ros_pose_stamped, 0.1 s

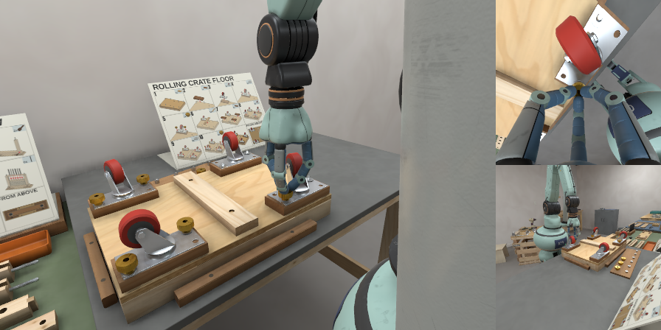R 266 -41 112, 0 0 -100, -100 -6 0, 8, tips 0 -12 146, 10 7 146, -11 7 147. Base. Camera -81 286 352, 76 -53 -39, -59 -81 -5
pose: {position: {x: 0.2664, y: -0.0409, z: 0.1120}, orientation: {x: -0.726, y: 0.687, z: 0.001, w: 0.001}}
gripper: {position: 0.0084}
thumb: {thumb_x: 0.0000, thumb_y: -0.0123, thumb_z: 0.1464}
index: {index_x: 0.0096, index_y: 0.0067, index_z: 0.1464}
middle: {middle_x: -0.0107, middle_y: 0.0066, middle_z: 0.1465}
base: {forward: 0.0000, left: 0.0000, turn_left: 0.000}

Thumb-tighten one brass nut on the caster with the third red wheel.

pose: {position: {x: 0.2664, y: -0.0408, z: 0.1110}, orientation: {x: -0.724, y: 0.690, z: 0.001, w: 0.001}}
gripper: {position: 0.0138}
thumb: {thumb_x: 0.0000, thumb_y: -0.0114, thumb_z: 0.1460}
index: {index_x: 0.0136, index_y: 0.0116, index_z: 0.1484}
middle: {middle_x: -0.0136, middle_y: 0.0066, middle_z: 0.1482}
base: {forward: -0.0001, left: -0.0001, turn_left: 0.000}
